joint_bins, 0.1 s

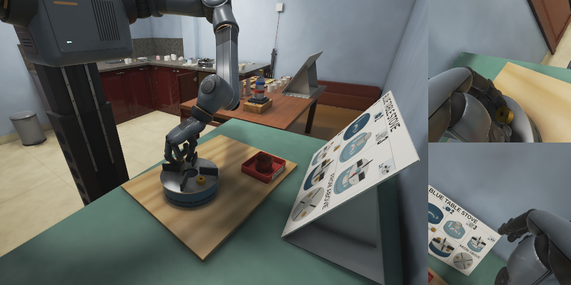R joints 111 35 -66 66 -103 90 -126, 598 69 558, 0 0 -100, 100 0 0, 96, tips 17 -13 122, 29 106 123, 6 107 125, -18 107 121. L joints 83 38 -120 82 -25 40 71, 445 -1 82, 1 1 -100, 51 86 1, 20, tips 15 -31 122, 26 -73 126, 6 -61 122, -14 -43 57. Torso joints 777. Camera 823 -386 424, -50 73 -47, 83 56 -1

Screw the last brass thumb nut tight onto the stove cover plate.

128 128 128 128 128 128 128 255 128 128 128 128 128 128 128 128 128 128 128 128 130 137 126 143 130 104 148 56 128 128 128 128 128 128 128 128 128 128 128 128 128
